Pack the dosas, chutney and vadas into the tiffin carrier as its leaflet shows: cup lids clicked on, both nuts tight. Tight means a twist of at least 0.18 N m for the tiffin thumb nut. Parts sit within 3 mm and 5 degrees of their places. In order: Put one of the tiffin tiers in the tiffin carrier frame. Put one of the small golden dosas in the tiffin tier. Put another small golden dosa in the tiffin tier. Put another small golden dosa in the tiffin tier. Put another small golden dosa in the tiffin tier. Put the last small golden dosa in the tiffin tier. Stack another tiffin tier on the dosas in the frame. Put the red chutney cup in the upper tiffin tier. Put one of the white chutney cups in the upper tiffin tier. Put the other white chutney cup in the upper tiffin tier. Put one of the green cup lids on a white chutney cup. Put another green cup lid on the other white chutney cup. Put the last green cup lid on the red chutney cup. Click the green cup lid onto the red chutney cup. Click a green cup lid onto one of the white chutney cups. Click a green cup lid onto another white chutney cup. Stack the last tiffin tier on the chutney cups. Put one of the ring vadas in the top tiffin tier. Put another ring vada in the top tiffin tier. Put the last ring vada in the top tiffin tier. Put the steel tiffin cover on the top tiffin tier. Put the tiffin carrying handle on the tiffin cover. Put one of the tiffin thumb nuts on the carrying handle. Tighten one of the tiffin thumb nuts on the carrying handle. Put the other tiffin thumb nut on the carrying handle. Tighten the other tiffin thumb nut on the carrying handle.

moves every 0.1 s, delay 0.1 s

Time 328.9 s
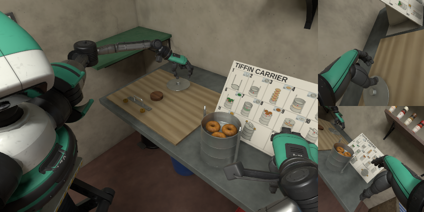C537 R556605331514592536534461586096t515488623i521606624m504606625r487607622l472604602e468600275 L516646510513599506401513504045t515483624i524424625m506423625r490460566l478461560e412588473

L488517543497485502500
L491513533498488502500
L494509522499492501500
L497504510
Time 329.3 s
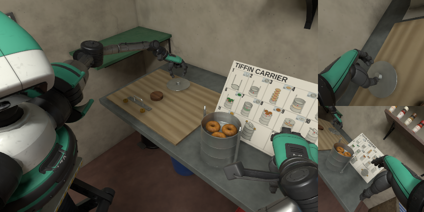C537 R556605331514592536534461586096t515488623i521606624m504606625r487607622l472604602e468600275 L511653527509600502402509483045t515483624i524424625m506423625r490460566l478461560e418589473

L499501503500498500500
hold
hold
hold
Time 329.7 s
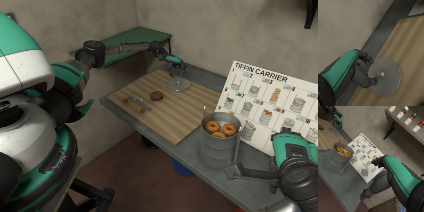C537 R556605331514592536534461586096t515488623i521606624m504606625r487607622l472604602e468600275 L510654529509600502403509479045t515483624i524424625m506423625r490460566l478461560e420590473

L499499500
L499503500
L499509500
L500515499
L500516499
